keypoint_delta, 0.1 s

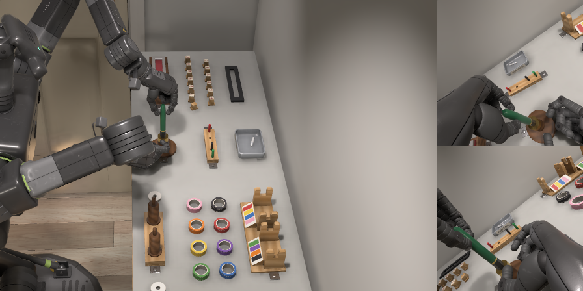R -90 1275 1393, 44 26 86, 89 0 -45, 14, tips 17 26 106, 17 68 107, 6 43 74, -10 40 66, -21 39 60. L -77 1198 1423, 0 100 0, -98 0 -21, 6, tips 15 -30 124, 15 -61 126, 6 -43 74, -10 -40 66, -21 -39 60. Base. Camera 1343, 4 68 73, 100 -6 0

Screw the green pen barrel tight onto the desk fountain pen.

R500500501t501500500i500500500m500500500r500500500l500500500 L499501501506500500494500498t500496500i501507500m500501500r500500500l500500500 B500500500
